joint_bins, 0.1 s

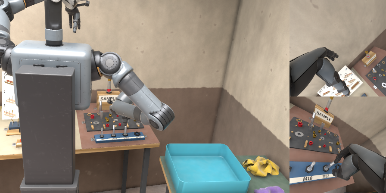R joints -30 50 -20 129 -6 -60 69, 381 -329 107, 2 0 -100, 92 -39 2, 8, tips 17 28 123, 25 61 124, 6 44 75, -13 40 67. L joints 108 43 -68 72 -101 87 -128, 608 -20 575, 0 0 -100, -100 0 0, 96, tips 17 13 122, 29 -106 123, 6 -107 125, -18 -107 121. Torso joints 844. Camera -1084 -203 875, 92 -13 -38, -11 -99 9

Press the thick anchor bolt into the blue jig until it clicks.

135 126 125 126 130 124 127 44 128 128 128 128 129 128 128 128 128 128 128 128 128 128 128 127 128 128 127 255 128 128 128 128 128 128 128 128 128 128 128 128 128
